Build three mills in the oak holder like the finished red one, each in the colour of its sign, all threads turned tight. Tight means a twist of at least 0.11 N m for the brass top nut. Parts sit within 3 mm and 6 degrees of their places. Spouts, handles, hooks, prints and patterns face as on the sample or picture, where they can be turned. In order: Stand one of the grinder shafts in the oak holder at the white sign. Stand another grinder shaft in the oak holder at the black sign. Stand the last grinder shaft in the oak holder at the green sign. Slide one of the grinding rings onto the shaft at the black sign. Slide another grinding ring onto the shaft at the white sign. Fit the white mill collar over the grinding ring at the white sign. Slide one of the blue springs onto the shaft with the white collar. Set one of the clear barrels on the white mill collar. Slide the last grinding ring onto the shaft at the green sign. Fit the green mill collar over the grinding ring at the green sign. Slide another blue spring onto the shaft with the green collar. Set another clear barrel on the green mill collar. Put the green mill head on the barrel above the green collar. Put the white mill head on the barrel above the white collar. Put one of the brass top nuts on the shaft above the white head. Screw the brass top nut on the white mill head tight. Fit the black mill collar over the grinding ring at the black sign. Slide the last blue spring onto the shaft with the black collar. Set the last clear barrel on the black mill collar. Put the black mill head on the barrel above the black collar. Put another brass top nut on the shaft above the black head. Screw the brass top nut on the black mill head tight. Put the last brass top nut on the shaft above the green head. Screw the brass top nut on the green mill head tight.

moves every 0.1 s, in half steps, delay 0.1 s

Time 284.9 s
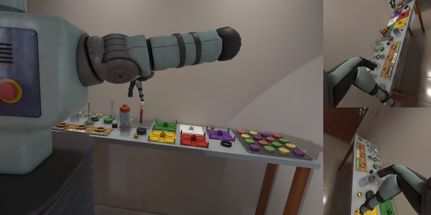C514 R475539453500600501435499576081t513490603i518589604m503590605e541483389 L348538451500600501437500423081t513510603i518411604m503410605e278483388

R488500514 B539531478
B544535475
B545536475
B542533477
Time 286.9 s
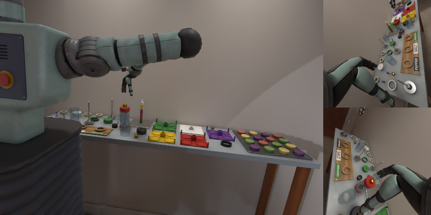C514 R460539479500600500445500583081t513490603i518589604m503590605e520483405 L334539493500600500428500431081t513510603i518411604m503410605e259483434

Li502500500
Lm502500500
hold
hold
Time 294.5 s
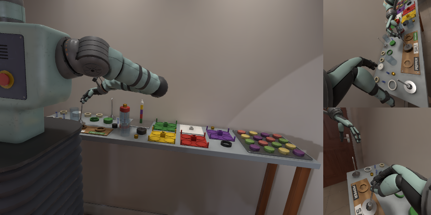C514 R399559491443573462445500584000t513534604i520545605m505546605e499525447 L334539493500600500428500431081t513510603i520411604m505410605e258483434

R508502499500516500500e509496493
R506502499502516500500e507500491
R506502497502512500500
R504498497500506502500
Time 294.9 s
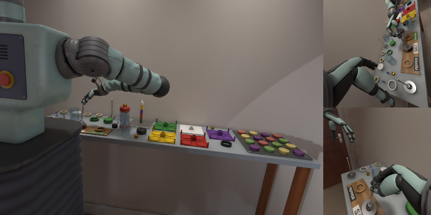C514 R401560491439573469455500589000t513534604i520545605m505546605e501525445 L334539493500600500427500431081t513510603i520411604m505410605e258483434

hold
R502498498500502500500
hold
hold
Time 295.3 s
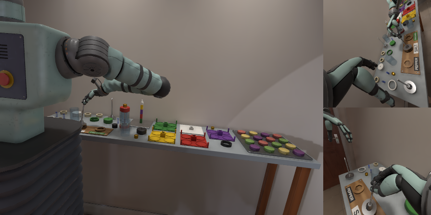C514 R401560491438573471458500591000t513534604i520545605m505546605e501525444 L334539493500600500428500431081t513510603i520411604m505410605e258482434

R500496498
R500498500
R500500502
R500500502
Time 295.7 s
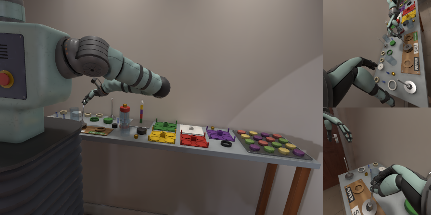C514 R401560491438573471458500591000t513534604i520545605m505546605e501525444 L334539493500600500427500431081t513510603i520411604m505410605e258482434

R500502502500502500500
R502504500
R502504500
R502504500
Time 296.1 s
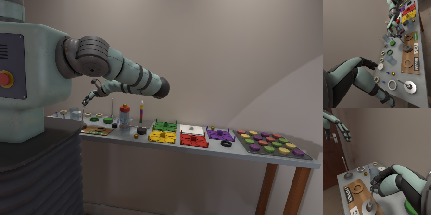C514 R401562492438573472459500591000t513534604i520545605m505546605e501526444 L334539493500600500427500431081t513510603i520411604m505410605e258482434

R502502498
hold
R500498498
hold
hold
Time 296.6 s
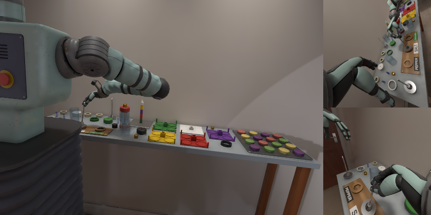C514 R401563492438573472459500591000t513534604i520545605m505546605e501526444 L334539493500600500428500431081t513510603i520411604m505410605e258482434

hold
R497498492
R492498487
R490498483
R490498483
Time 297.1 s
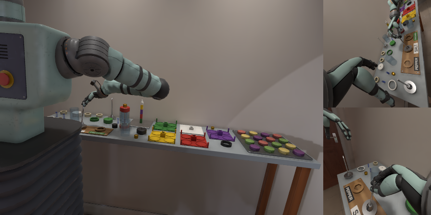C514 R400563491438573472459500591000t513534604i520545605m505546605e500527444 L334539493500600500427500431081t513510603i520411604m505410605e258482434

R490498483
R490498483t501504499i499497499
Rt500501500i500499500m500499500
Rt500499500i500501500m500501500
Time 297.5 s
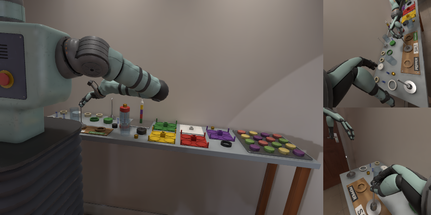C514 R398563488438573472459500591000t513533604i520545605m505546605e500529443 L334539493500600500427500431081t513510603i520411604m505410605e258482434

R500498498i500501500m500502500
Rt500498500i500502500m500503500
Rt500498500i500503500m500503500
Rt500494500i500506500m500507500
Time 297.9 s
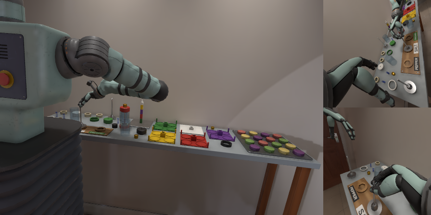C514 R397563488438573472459500591004t513531604i520547605m505548605e500529444 L334539493500600500428500431081t513510603i520411604m505410605e258482434

Ri500506500
Rt500495500m500504500
hold
Ri500501500
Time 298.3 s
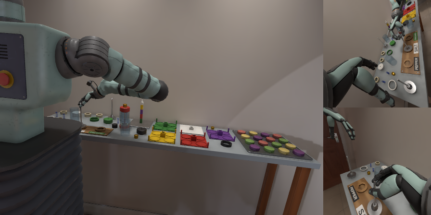C514 R397563488438573472459500591016t512525604i520554605m505554605e500529444 L334539493500600500428500431081t513510603i520411604m505410605e258482434

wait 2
R502482498 L500502500497498496500t500495501i500508501m500506500
R504470497 L498506502493496491500t500489501i500514501m500511500
R514468500503498496500 L494512503486496484500t500488501i500514501m500512500
R529468502507498489500 L493520505481494478500t500487500i500511500m500512500
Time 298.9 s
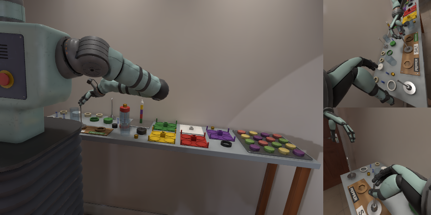C514 R398560488438573472459500591016t513525604i520554605m505554605e500527444 L334540494504600497429501430076t513506604i520418605m505416605e258483434

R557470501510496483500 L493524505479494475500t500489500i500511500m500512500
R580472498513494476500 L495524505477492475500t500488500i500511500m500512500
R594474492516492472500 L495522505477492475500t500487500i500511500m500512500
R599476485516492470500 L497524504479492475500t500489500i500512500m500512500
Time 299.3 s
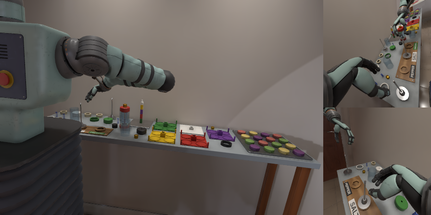C514 R412554488451584477456498590016t513525604i520554605m505554605e510513439 L332546495524595480433501426044t513490605i520434606m505432605e258487435

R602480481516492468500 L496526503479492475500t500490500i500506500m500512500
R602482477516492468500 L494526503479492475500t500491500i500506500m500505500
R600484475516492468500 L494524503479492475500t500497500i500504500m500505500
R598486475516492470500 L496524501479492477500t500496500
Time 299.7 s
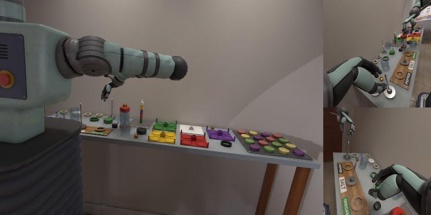C514 R432551485470594485451498587016t512525604i520554605m505554605e516502428 L332552496541585468437501422024t513479605i520443606m505443605e257493436

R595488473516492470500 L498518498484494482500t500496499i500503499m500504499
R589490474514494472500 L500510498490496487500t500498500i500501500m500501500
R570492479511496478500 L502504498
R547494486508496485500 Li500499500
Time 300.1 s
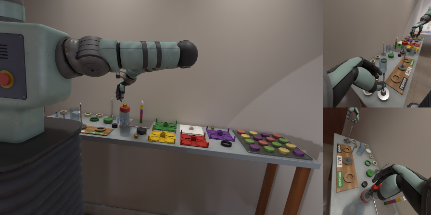C514 R455549480494600498446499584016t512525604i520554605m505554605e521487409 L332556496555573460441500419016t513475604i520447605m505446605e257500437

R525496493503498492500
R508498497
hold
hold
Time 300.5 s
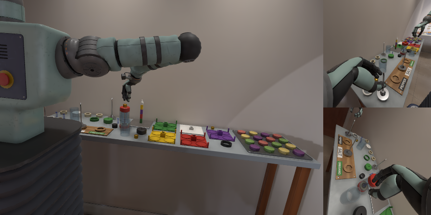C514 R460548479500600500445500583016t512525604i520554605m505554605e521486407 L332556496555573460441500419017t513476605i520446605m505446605e257500437

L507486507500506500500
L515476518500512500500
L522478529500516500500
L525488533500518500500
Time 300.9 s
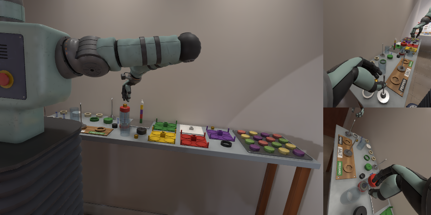C514 R460548479500600500445500583016t512525604i520554605m505554605e521486407 L333554498553573457437500422017t513476605i520446605m505446605e259501440

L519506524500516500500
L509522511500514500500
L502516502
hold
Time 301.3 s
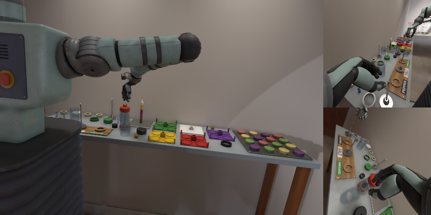C514 R460548479500600500445500583016t513525604i520554605m505554605e521486407 L337556503547573450427500431017t513476605i520446605m505446605e263508449

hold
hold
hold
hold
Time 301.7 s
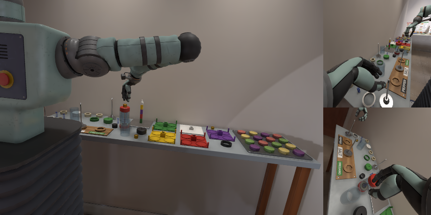C514 R460548479500600500445500583016t512525604i520554605m505554605e521486407 L337556503547573451428500431017t513476605i520446605m505446605e263508449

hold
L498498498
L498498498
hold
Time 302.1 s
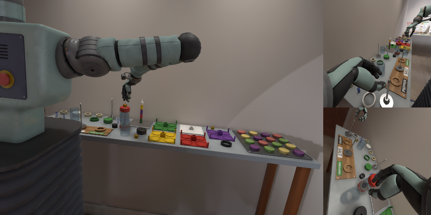C514 R460548479500600500445500583016t512525604i520554605m505554605e521486407 L337556503547573451428500431017t513476605i520446605m505446605e263508449

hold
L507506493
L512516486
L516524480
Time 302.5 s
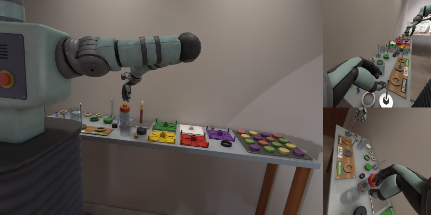C514 R460548479500600500445500583016t512525604i520554605m505554605e521486407 L338557503547573451428500431017t513476605i520446605m505446605e263508449

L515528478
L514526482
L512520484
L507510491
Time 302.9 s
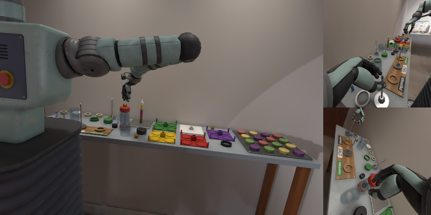C514 R460548479500600500445500583016t512525604i520554605m505554605e521486407 L341564499547573451428500431017t513476605i520446605m505446605e263512448

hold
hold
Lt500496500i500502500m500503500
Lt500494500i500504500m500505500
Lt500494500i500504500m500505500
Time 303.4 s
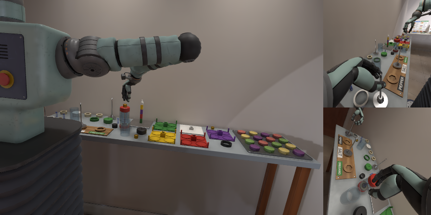C514 R460548479500600500445500583016t513525604i520554605m505554605e521486407 L342565498547573451428500431013t513473605i520447605m505448606e263512448

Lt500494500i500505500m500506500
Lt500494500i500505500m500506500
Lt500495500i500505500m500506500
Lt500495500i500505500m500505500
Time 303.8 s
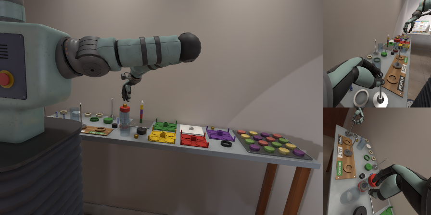C514 R460548479500600500445500583016t513525604i520554605m505554605e521486407 L342565498547573451428500431002t513468605i520452605m505454606e263512448

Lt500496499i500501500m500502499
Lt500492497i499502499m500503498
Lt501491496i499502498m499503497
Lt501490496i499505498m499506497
